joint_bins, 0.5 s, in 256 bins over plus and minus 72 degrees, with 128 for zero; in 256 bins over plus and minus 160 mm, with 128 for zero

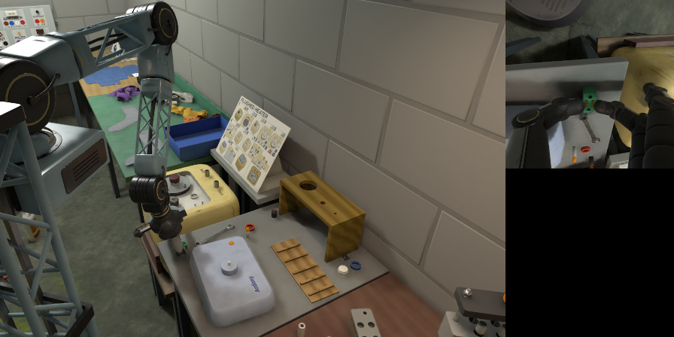R joints 5 81 -14 134 -8 -52 -36, 390 -201 20, 27 -12 -96, 79 60 14, 14, tips 0 -20 158, 30 100 174, 0 17 160, -30 105 172. Torso joints 822. Camera -456 -644 878, 83 19 -52, 23 -97 0

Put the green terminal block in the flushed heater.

125 112 125 132 119 145 135 0 128 128 128 128 126 129 128 128 128 128 129 127 129
